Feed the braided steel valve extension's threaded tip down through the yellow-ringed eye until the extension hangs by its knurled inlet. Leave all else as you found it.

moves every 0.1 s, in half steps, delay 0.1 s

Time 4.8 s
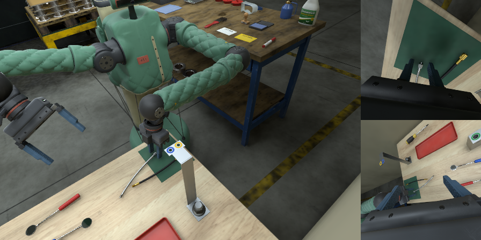C543 R411606342560576476425543449110e282584436 L455669380488598487576500435036e549627478

L501496504
hold
L500496502
hold
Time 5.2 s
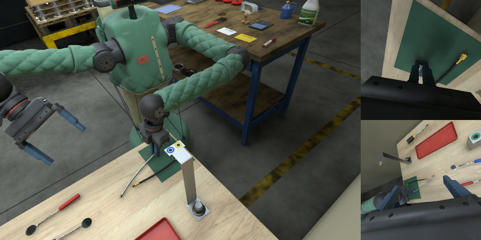C543 R411606342560576476425543449110e282584436 L455669380488598487575501434009e549627478

hold
L500478502497504494500
L500458502496510489500
L500432502496518480500
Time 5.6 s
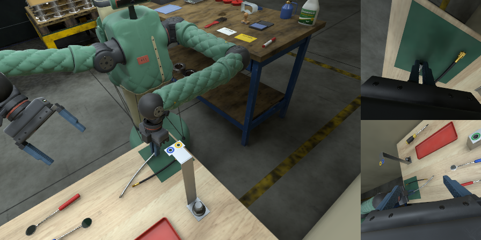C543 R411606342560576476425543449110e282584436 L455665380492599486573497432009e548623478

L500416502495524474500
L502408502493526473500e462424485
L504408501493526473500e466420492
L506406499495528473500
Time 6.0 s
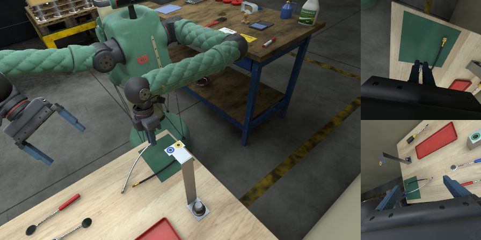C543 R411605342560576476426543449110e282583436 L456647380508598482557481420009e543606476

L504410499495526473500
L504412497495526473500
L506408497492526471500e464430501
L507412496493526473500e464432503
